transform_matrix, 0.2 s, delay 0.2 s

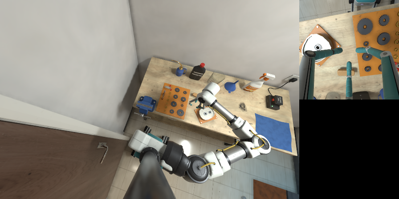R 490 -178 145, 0 0 -100, 49 87 0, 43, tips 0 -28 199, 24 14 199, -24 14 200. Base. Camera 26 16 1096, 32 17 -93, 46 -89 -1
matrix: -0.873 0.489 0.004 0.490 0.489 0.873 -0.004 -0.178 -0.006 -0.001 -1.000 0.145; gripper: 0.043; thumb: 0.000 -0.028 0.199; index: 0.024 0.014 0.199; middle: -0.024 0.014 0.200
base: 0.000 0.000 0.000

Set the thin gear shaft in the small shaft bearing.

matrix: -0.745 0.667 -0.003 0.478 0.667 0.745 0.001 -0.062 0.003 -0.001 -1.000 0.145; middle: -0.024 0.014 0.199
